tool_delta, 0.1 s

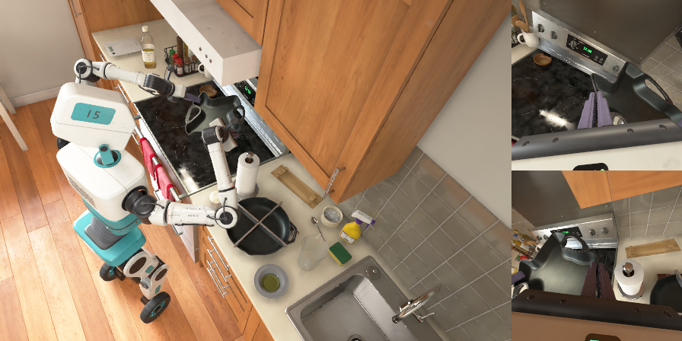R 35 1100 1063, 34 65 68, 57 44 -70, 5. L -151 1099 1261, 62 66 44, 78 -42 -47, 5. Base. Camera 1473, 9 78 62, 99 -11 0

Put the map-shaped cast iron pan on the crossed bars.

R503499494500502500495 L501505491496500500495 B484501442
